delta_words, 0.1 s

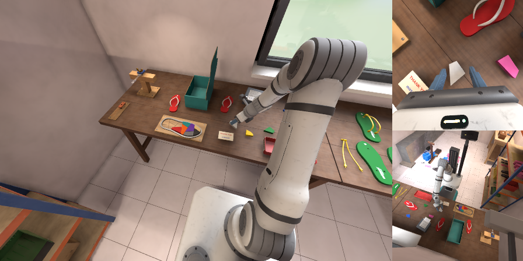R 244 642 561, -27 90 33, 78 0 63, 56. Base. Camera 685, 0 80 60, 100 0 0

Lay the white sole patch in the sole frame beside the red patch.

R down 14 near 1 tipaway 0 close 5 B500500500
